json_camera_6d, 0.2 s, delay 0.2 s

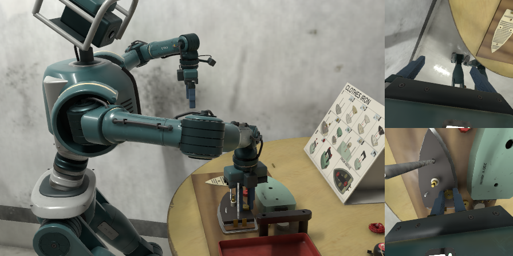R 148 217 1232, 3 94 35, 96 -13 26, 20. L -6 -102 1602, 3 94 35, 10 35 -93, 110. Base. Camera 1467, -4 -94 -35
{"right": {"position": [0.148, 0.217, 1.232], "rotation": [-0.293, -0.321, 0.901, 0.955, -0.132, 0.264], "gripper": 0.020}, "left": {"position": [-0.006, -0.102, 1.602], "rotation": [0.994, -0.067, 0.085, 0.103, 0.347, -0.932], "gripper": 0.110}, "base": [0.000, 0.000, 0.000]}

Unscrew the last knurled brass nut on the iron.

{"right": {"position": [0.149, 0.218, 1.232], "rotation": [-0.293, -0.321, 0.901, 0.956, -0.133, 0.264], "gripper": 0.035}, "left": {"position": [-0.006, -0.102, 1.602], "rotation": [0.994, -0.067, 0.085, 0.103, 0.347, -0.932], "gripper": 0.110}, "base": [0.000, 0.000, 0.000]}
